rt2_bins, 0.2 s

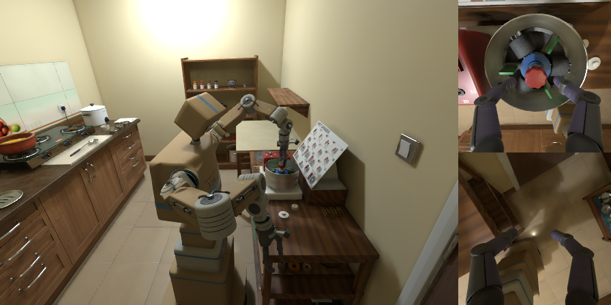R 397 -340 142, 31 -14 -94, -42 -91 0, 57, tips 0 -37 146, 0 37 146. L 454 294 207, 1 0 -100, 15 -99 0, 64, tips 0 41 146, 0 -39 147. Base. Camera 337 -877 822, -16 89 -43, 99 16 -4

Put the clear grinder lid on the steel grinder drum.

0 128 127 128 128 128 128 139 128 128 128 128 128 128 128 159 144 128 114 152 122 128 128 128 128 128 128 128 128 128
